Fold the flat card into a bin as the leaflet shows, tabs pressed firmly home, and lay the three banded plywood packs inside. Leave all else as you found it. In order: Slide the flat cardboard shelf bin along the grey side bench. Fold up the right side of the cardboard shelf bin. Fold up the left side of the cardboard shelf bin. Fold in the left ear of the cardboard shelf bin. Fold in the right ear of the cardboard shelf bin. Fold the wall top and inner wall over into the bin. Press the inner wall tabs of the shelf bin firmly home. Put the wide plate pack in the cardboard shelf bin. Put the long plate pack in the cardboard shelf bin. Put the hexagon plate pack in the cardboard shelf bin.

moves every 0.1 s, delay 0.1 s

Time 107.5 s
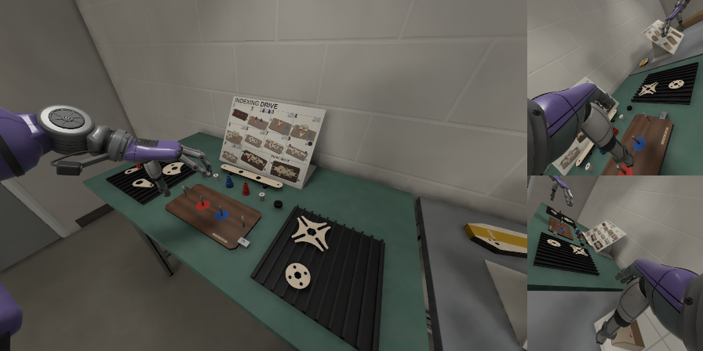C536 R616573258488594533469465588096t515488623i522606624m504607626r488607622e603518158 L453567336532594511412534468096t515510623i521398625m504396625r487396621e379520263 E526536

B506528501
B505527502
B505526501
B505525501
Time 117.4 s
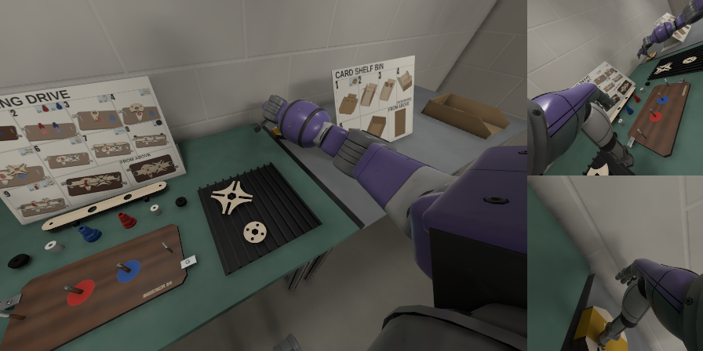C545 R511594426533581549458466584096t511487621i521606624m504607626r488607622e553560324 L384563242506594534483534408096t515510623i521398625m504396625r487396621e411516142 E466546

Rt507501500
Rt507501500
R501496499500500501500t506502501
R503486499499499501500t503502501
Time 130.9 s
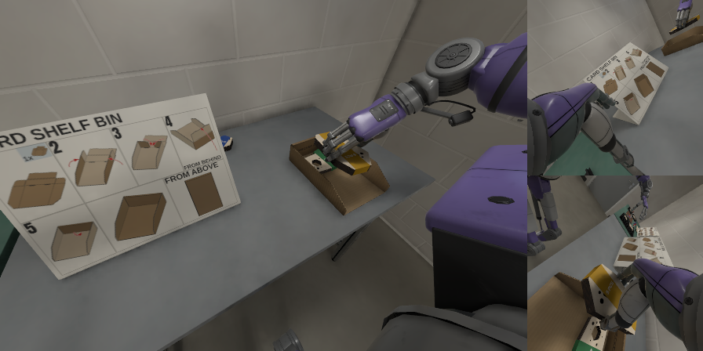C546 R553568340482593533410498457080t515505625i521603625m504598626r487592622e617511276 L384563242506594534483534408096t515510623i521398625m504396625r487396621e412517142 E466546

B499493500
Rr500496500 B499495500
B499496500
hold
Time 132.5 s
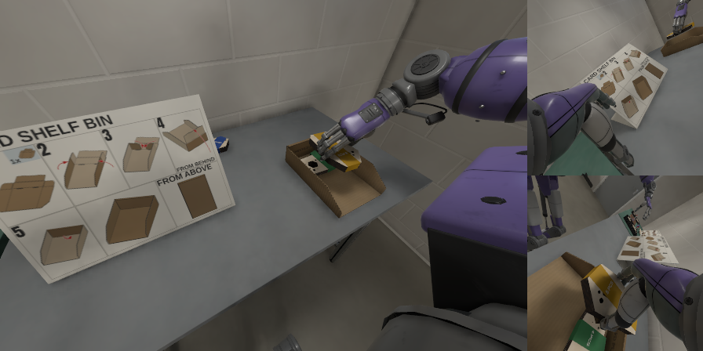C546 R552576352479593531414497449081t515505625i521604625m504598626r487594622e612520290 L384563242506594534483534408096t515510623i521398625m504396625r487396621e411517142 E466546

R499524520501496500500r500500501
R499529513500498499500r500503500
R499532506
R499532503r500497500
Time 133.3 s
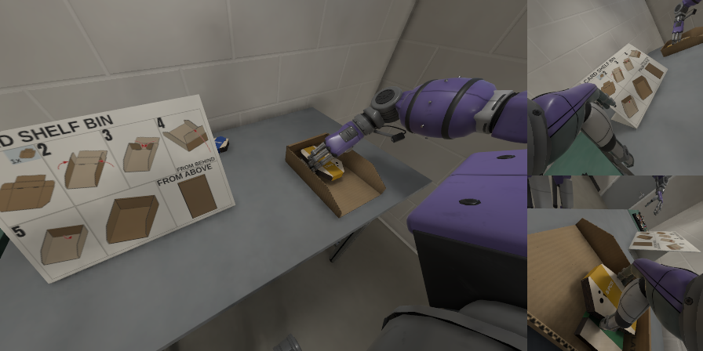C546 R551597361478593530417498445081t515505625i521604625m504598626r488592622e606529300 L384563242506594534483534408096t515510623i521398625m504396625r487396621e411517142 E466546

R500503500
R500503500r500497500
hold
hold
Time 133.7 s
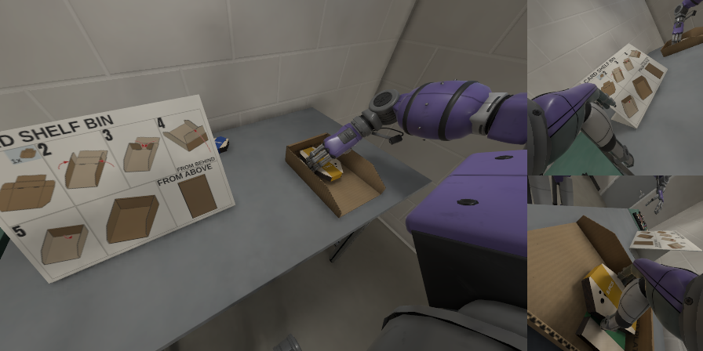C545 R551597361478593530416498445080t514505625i521603625m504598626r487593622e606529300 L384563242506594534483534408096t515510623i521398625m504396625r487396621e411517142 E466546

Rt500516500i500494502m500492500r500500501
R500502500t500501500i500500501m500500501r500503500
R500501500t500499500i500501500m500501500r500504500
Rt500499500m500502500r500504500
Rt500499500i500501500m500502500r500504500
R500499500t500498500i500502499m500503500r500503500
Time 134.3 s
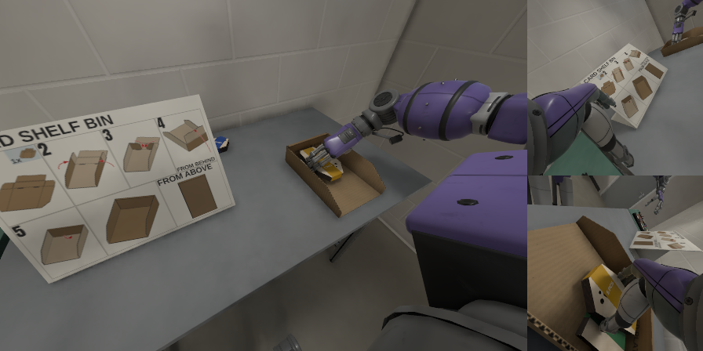C545 R551597361478593530417498445086t514502624i521606624m504600626r487597622e606529300 L384563242506594534483534408096t515510623i521398625m504396625r487396621e411517142 E466546

R500489500t500489499m500505500r500508500
R500476501t501485498i501501500m500505499
R495465502500501500500t501489498
R486461504500502500500t501496499i500502499
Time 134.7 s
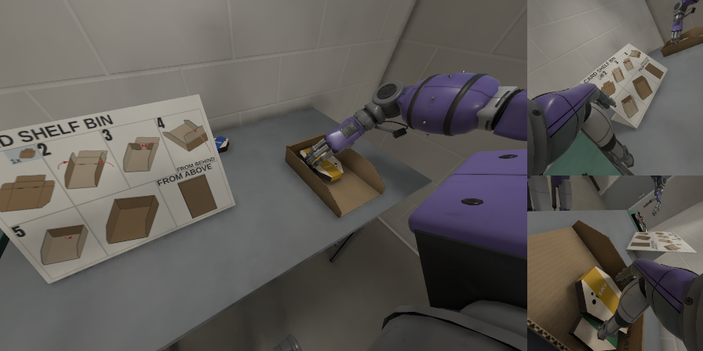C546 R550588362478593530416498445096t515489623i521606624m504605626r487605622e607527299 L384563242506594534483534408096t515510623i521398625m504396625r487396621e411517142 E466546

R471474509500506500500
R456490514500509500500t500501501m500499500
R447498517500510500500
R448500516500510500500
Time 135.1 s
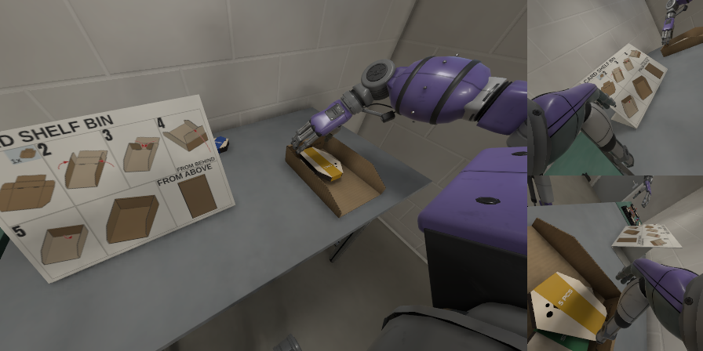C546 R534582367482593533411499455096t515489623i521606624m504605625r487605622e602532305 L384563242506594534483534408096t515510623i521398625m504396625r487396621e411516142 E466546

R448501516500511501500i500498501
R449501516500511501500
R447502516501511500500e469513524
R447502517501510500500e466511523
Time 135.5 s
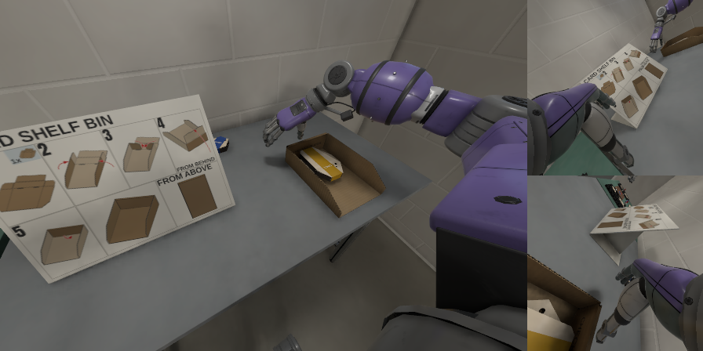C546 R511582374487593535405498470096t515489623i521605625m504605625r487605622e590539315 L384563242506594534483534408096t515510623i521398625m504396625r487396621e411517142 E466546

R448501516501510500500e464508522
R448502516500510500500
R447502517501511500500
R448502517501511500500
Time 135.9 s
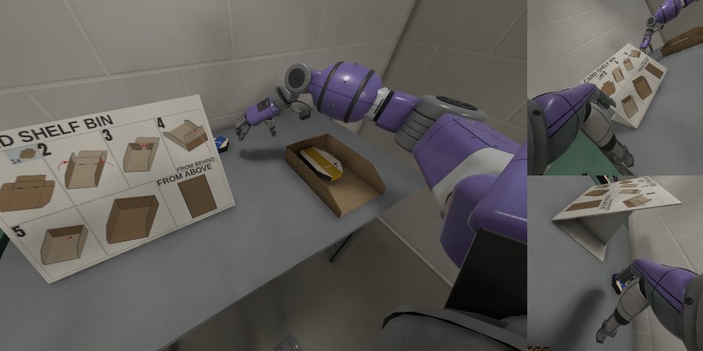C545 R489583381493593536401498485096t515489623i521604625m504605625r487605622e573542324 L384563242506594534483534408096t515510623i521398625m504396625r487396621e411517142 E466546

R448501516501510500500
R447502516501510500500
R448503516501510500500
R449506516501510500500
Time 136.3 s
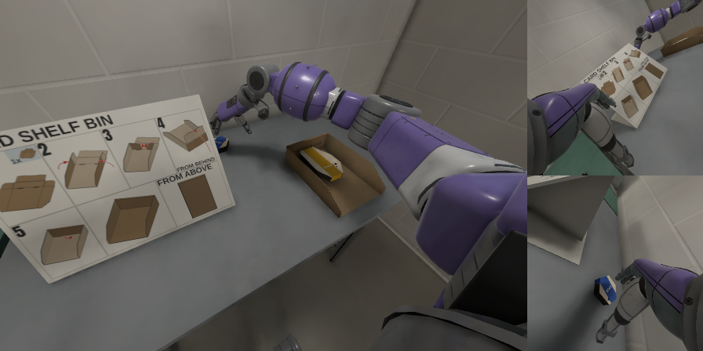C546 R467583388498593537400498500096t515489623i521604625m504605625r487605622e551544329 L384563242506594534483534408096t515510623i521398625m504396625r487396621e411517142 E466546

R462522512501508500500
R479535508501505500500
R492529504e488508498
Re497501500
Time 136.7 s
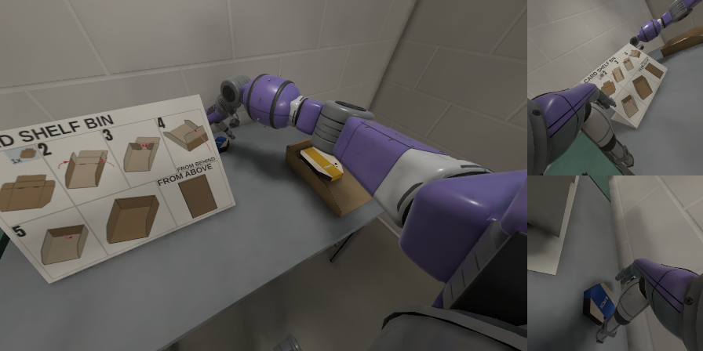C546 R456593391501593537400498508096t515489623i521604625m504605625r487605622e537547328 L384563242506594534483534408096t515510623i521398625m504396625r487396621e411516142 E466546

hold
hold
hold
hold
R499511499
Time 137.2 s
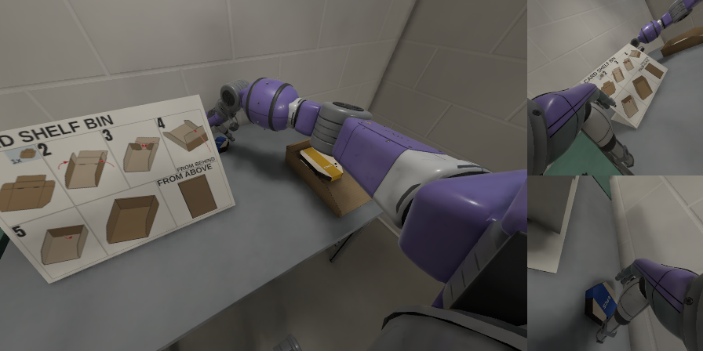C546 R456593391501593538400498508096t515489623i521604625m504605625r487605622e538547329 L384563242506594534483534408096t515510623i521398625m504396625r487396621e411517142 E466546

R497520499
R497522499
R499515500
R500510500
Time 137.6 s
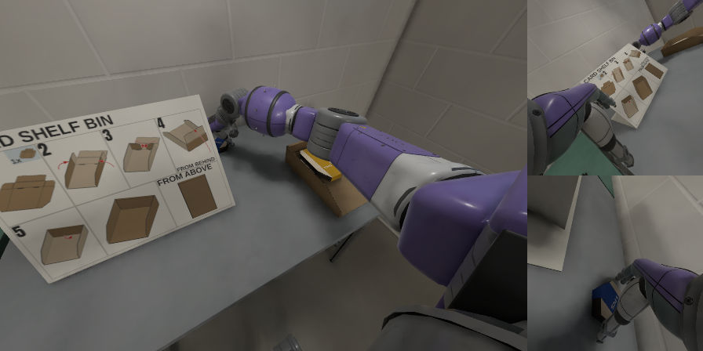C546 R455601391501593537400498508096t515489623i521604625m504605625r487605622e536550327 L384563242506594534483534408096t515510623i521398625m504396625r487396621e411517142 E466546

hold
hold
hold
Rt500508501i500494501m500495500r500496499
hold
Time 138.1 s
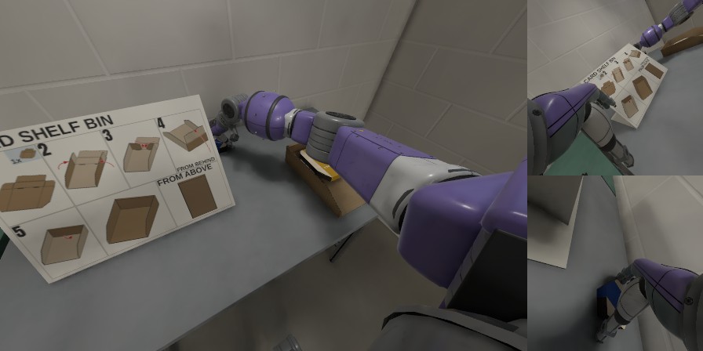C546 R455602391501593538400498508096t515491624i521603625m504604625r487604622e536551327 L384563242506594534483534408096t515510623i521398625m504396625r487396621e411517142 E466546

Ri500494500m500495500
Rt500504500i500496500m500495500r500495500
Rt500504500i500496500m500495500r500494500
Rt500504500i500495500m500495500r500494500
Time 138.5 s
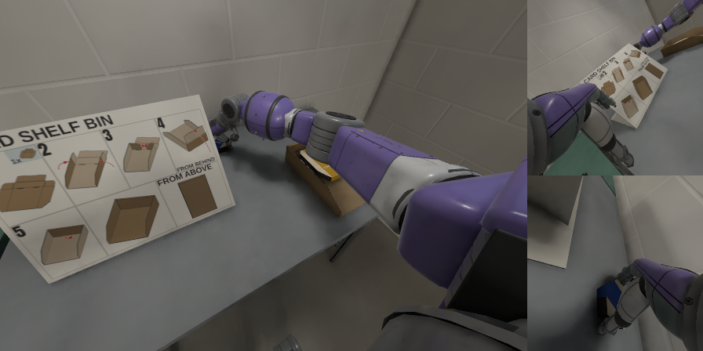C546 R455602391501593538400498508082t515499625i521595626m504597625r487597621e536551327 L384563242506594534483534408096t515510623i521398625m504396625r487396621e411517142 E466546

Rt500504500m500495500r500494500
Rt500504500i500496500m500495500r500494500
Rt500504500i500496500m500495500r500494500
Rt500504500i500496500m500495500r500494500
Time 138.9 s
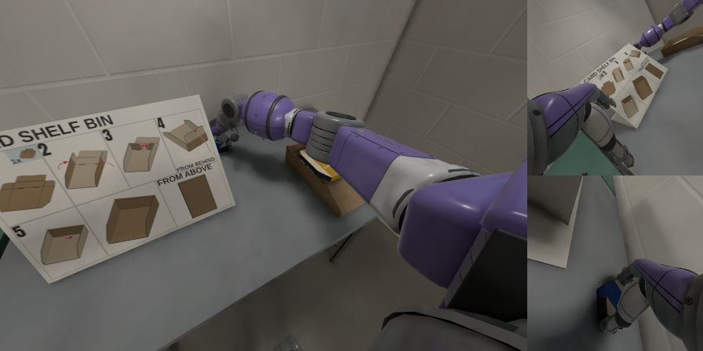C546 R455602391501593538400498508072t515504625i521590626m504591625r487590621e536551327 L384563242506594534483534408096t515510623i521398625m504396625r487396621e411517142 E466546

Rt500504500i500496500m500495500r500494500
Rt499499500i500501500m500495500r500499500
Rt499501500i501500500m499500500r500499500
Rt500514500i500494500m500498500r500498500
Rt501528498i500486500m500495499r500496500
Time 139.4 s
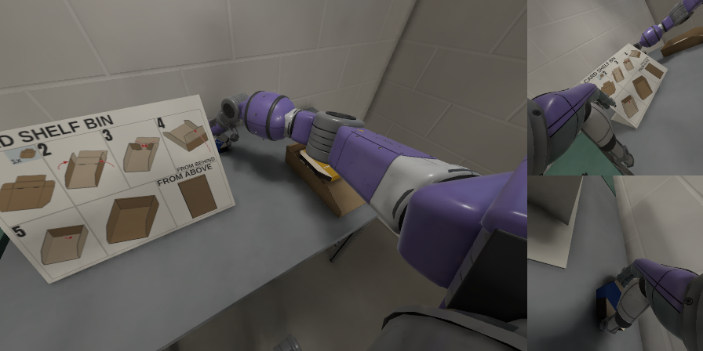C545 R455602391501593538400498508069t515504624i521588625m504588625r487587621e536551327 L384563242506594534483534408096t515510623i521398625m504396625r487396621e411517142 E466546

Rt502535496i499482499m501491499r501495500
Rt501533496r501494500
Rt501533495i500480498m500489498
R500495500
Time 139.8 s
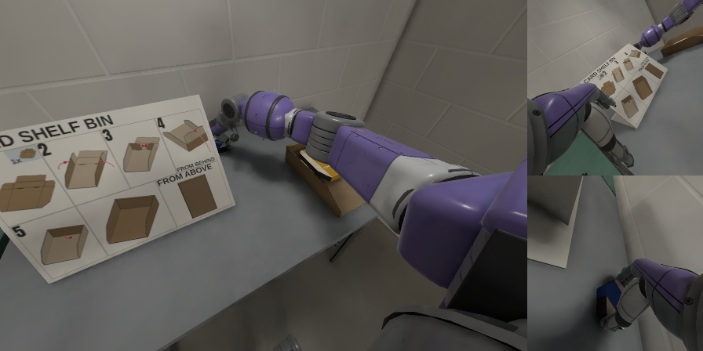C545 R455602391501593538400498508066t516506625i521587625m504588625r487587621e536551327 L384563242506594534483534408096t515510623i521398625m504396625r487396621e411517142 E466546

R500485500m500489499
R502473499i499481499
R505464497500499500500
R516464492500498500500
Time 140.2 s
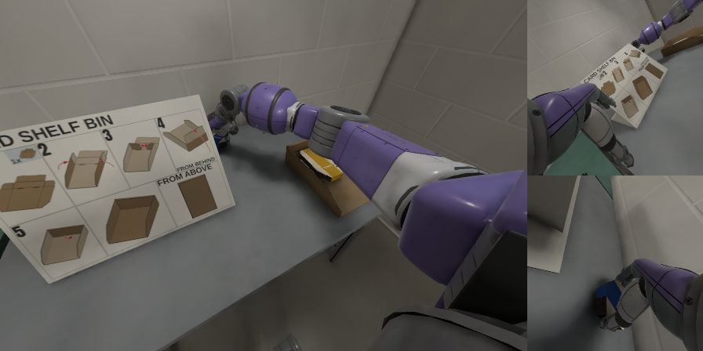C546 R456592390501593538400498507066t516506625i521587625m504587625r487587621e539547329 L384563242506594534483534408096t515510623i521398625m504396625r487396621e411517142 E466546

R531473484500496500500e543489502
R543483478500494500500e555492498
R548487475499494500500
R547489474499494500500
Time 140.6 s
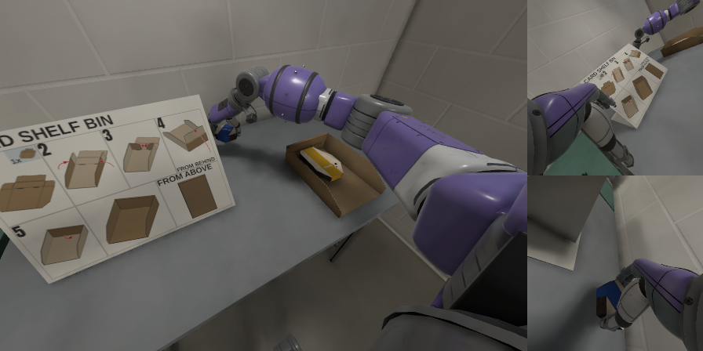C546 R472583382498592538400498500066t516506625i521587626m504587625r487587621e559543328 L384563242506594534483534408096t515510623i521398625m504396625r487396621e411517142 E466546

R548489474499494500500
R548489475499494500500
R549490475499494499500
R549491474499494499500
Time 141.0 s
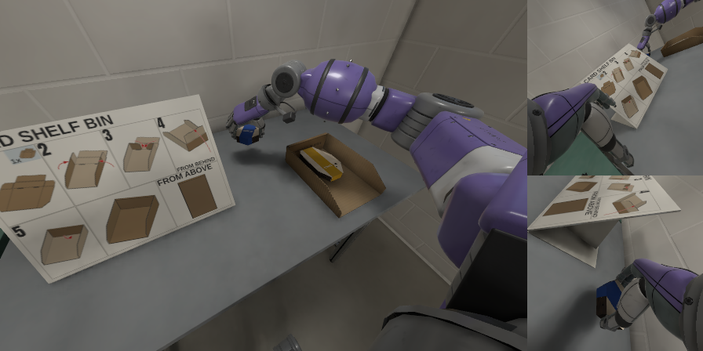C546 R492578372495592538400498492066t516506625i521587626m504587625r487587621e581540321 L384563242506594534483534408096t515510623i521398625m504396625r487396621e411517142 E466546

R548492474499494500500
R548494474499493500500
R549494474499493500500
R549496475499494500500
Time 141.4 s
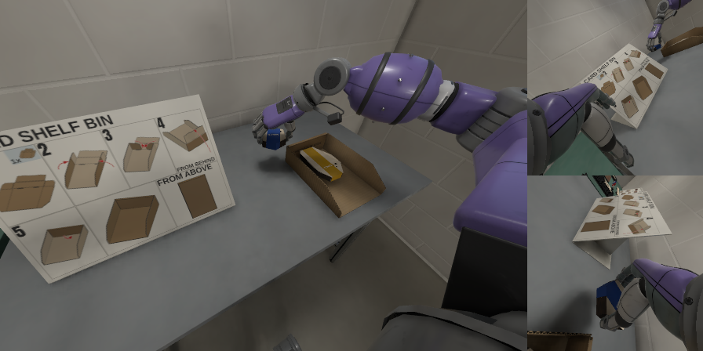C546 R512575360491592537402498482066t516506625i521587626m504587625r487587621e600532307 L384563242506594534483534408096t515510623i521398625m504396625r487396621e411517142 E466546

R550497475499494500500
R550498474499494499500t499533495r500495500e529476458
R548499475499494499500e523481460
R549500475499494500500e521484457
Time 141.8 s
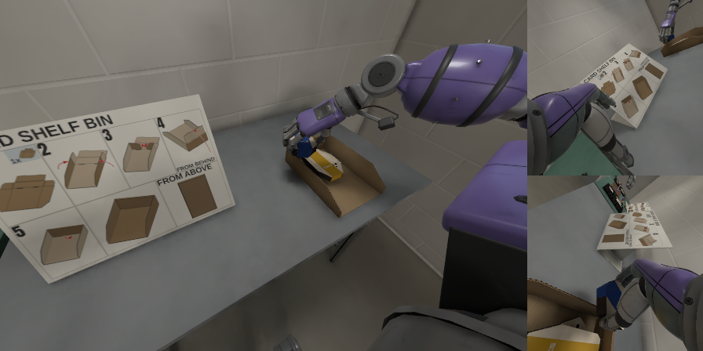C546 R533574350489593536404499474066t516506625i521587626m504587625r487587621e613522290 L384563242506594534483534408096t515510623i521398625m504396625r487396621e411517142 E466546

R549501475499494500500
R550502474499494500500
R549501474500494500500
R546505476500494500500
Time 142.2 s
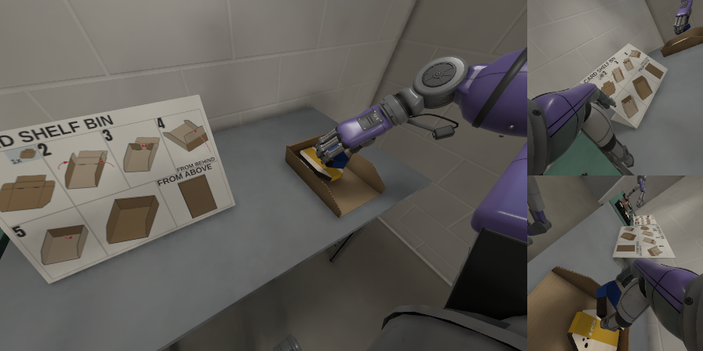C545 R554574339485592535406498465066t516506625i521587626m504587625r487587621e619517271 L384563242506594534483534408096t515510623i521398625m504396625r487396621e411517142 E466546

R541512479499494500500
R530513485
R515508493
R504502499500500499500
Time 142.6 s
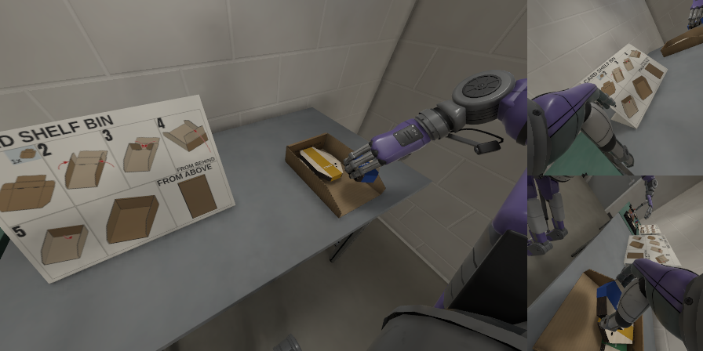C545 R566578332483593534408498460066t516506625i521587626m504587625r487587621e621517263 L384563242506594534483534408096t515510623i521398625m504396625r487396621e411517142 E466546

hold
hold
R500513503
R500526506
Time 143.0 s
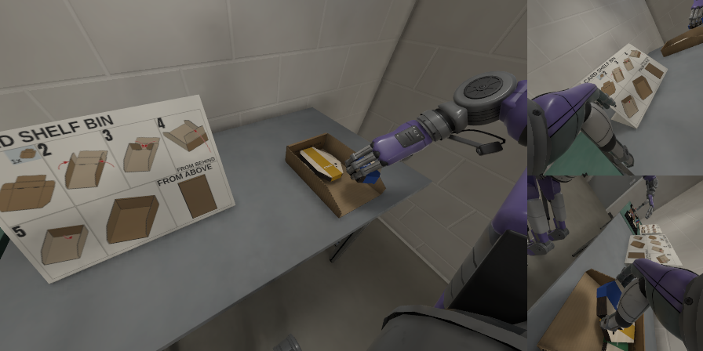C545 R566580333484593534408498460066t516506625i521587626m504587625r487587621e621517264 L384563242506594534483534408096t515510623i521398625m504396625r487396621e411517142 E466546

R500532505
R500532502
R500531500
R500529499
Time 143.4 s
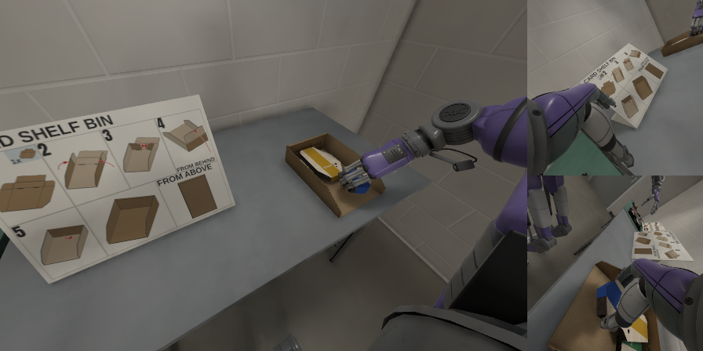C545 R566594334484593534408498460066t516506625i521587626m504587625r487587621e620521269 L384563242506594534483534408096t515510623i521398625m504396625r487396621e411517142 E466546

R500521500
R500515500
R500509499
R500506499
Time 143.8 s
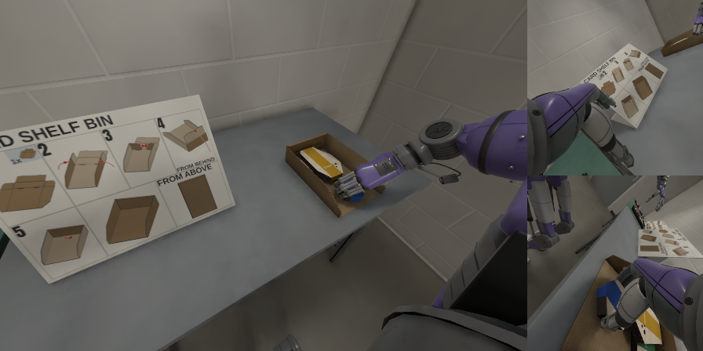C546 R566601334484593534408498460066t516506625i521587626m504587625r487587621e620522271 L384563242506594534483534408096t515510623i521398625m504396625r487396621e411517142 E466546

hold
R500501500
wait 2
R500500500t499517499i500490500m501495499r500497500
Rt499500500i500499500m500499500r500500501
R500499500t500499500i500501500m500501500r500501500
Rt500499500i500502500m500502500r500502500
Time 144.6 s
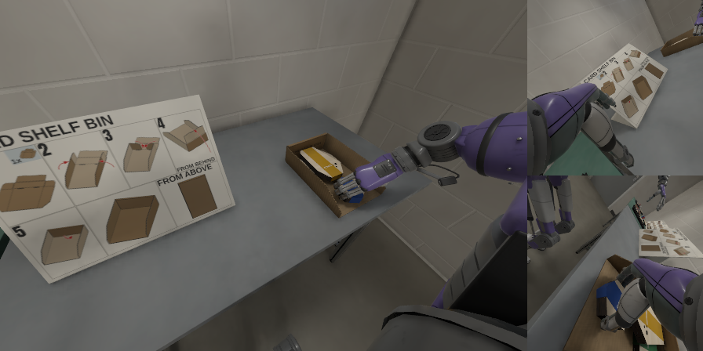C546 R566601334484593534408498460069t515503624i521588626m504588625r487588622e620522271 L384563242506594534483534408096t515510623i521398625m504396625r487396621e411517142 E466546

Rt500499500i500503500m500503500r500503499
R500498500t500498500i500503500m500503500r500503500
R500487500t500492500i500508500m500508500r500509500
R500474500t500492500i500508500m500508500r500509500
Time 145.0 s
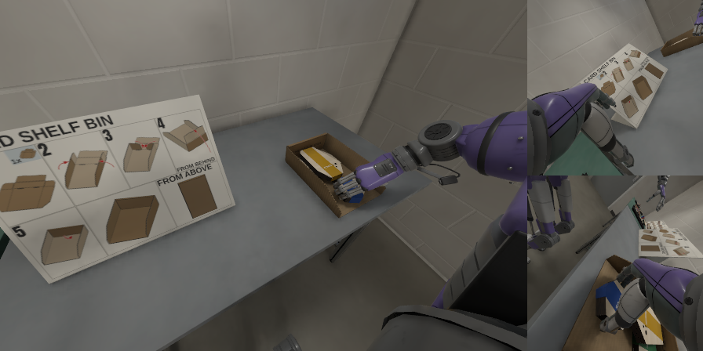C546 R566597334484593534408498460081t515498625i521595626m504594626r487594622e620522270 L384563242506594534483534408096t515510623i521398625m504396625r487396621e411517142 E466546

R501461500r501507500
R505455502
R517456506497503503500
R531459510495507505500
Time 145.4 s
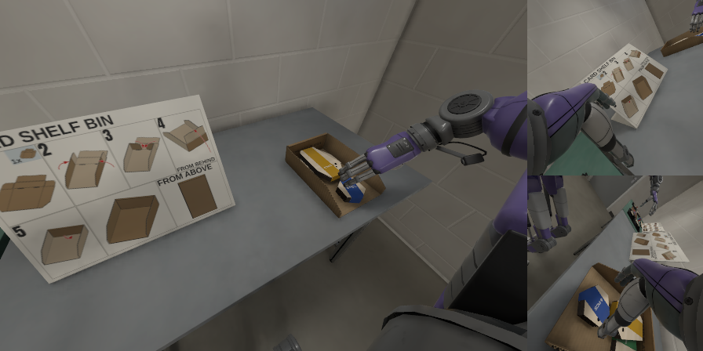C545 R570581335483593533408497462089t515494624i521598626m504598625r488599622e621518265 L384563242506594534483534408096t515510623i521398625m504396625r487396621e412517142 E466546

R541465513493509507500
R546470515493510508500
R548472516492510508500
R544475514493509506500e498505513
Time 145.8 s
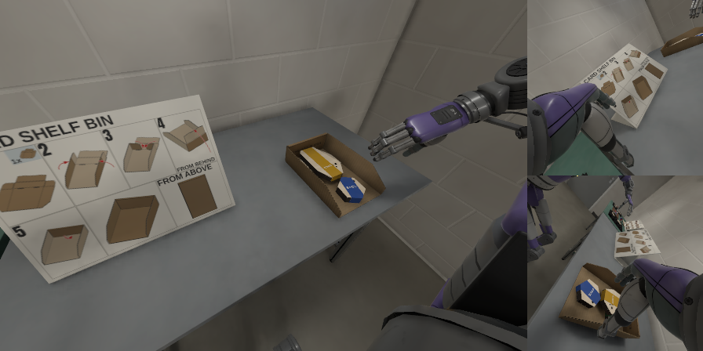C545 R588567340477594526404483476089t515494624i521598626m504598625r488599622e620519266 L384563242506594534483534408096t515510623i521398625m504396625r487396621e411517142 E466546

R528484509496506504500e499506509
hold
hold
R500501501
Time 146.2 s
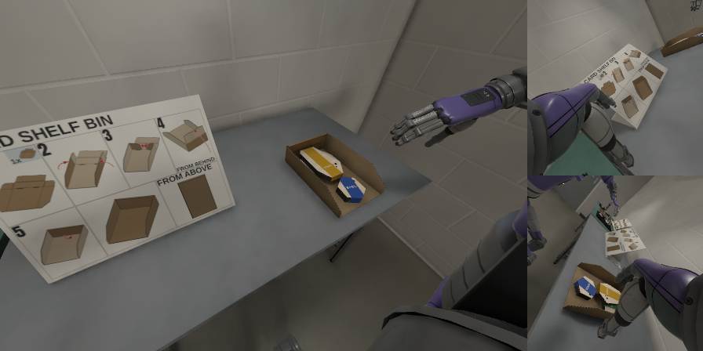C545 R595563342475594524404479482089t515494624i521598626m504598625r488599622e620520268 L384563242506594534483534408096t515510623i521398625m504396625r487396621e411517142 E466546

hold
hold
hold
hold
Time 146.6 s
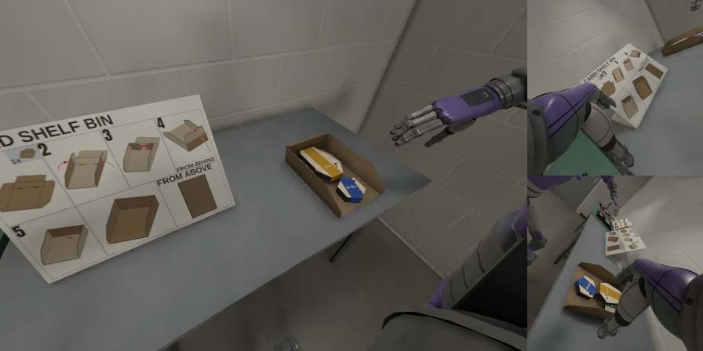C546 R595563343475594524404479482089t515494624i521598626m504598625r488599622e620520268 L384563242506594534483534408096t515510623i521398625m504396625r487396621e411517142 E466546

hold
hold
hold
hold
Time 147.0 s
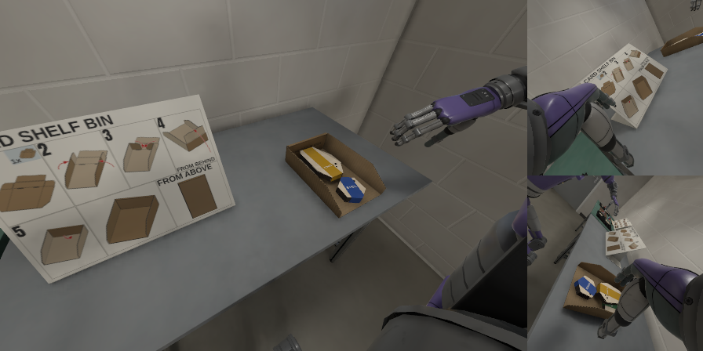C546 R595563343475594524404479482089t515494624i521598626m504598625r488599622e620520268 L384563242506594534483534408096t515510623i521398625m504396625r487396621e411517142 E466546

hold
hold
hold
hold
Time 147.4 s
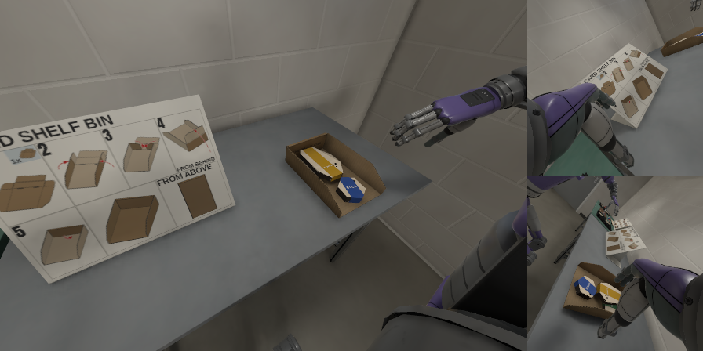C545 R595563343475594524404479482089t515494624i521598626m504598625r488599622e620520268 L384563242506594534483534408096t515510623i521398625m504396625r487396621e411517142 E466546

done
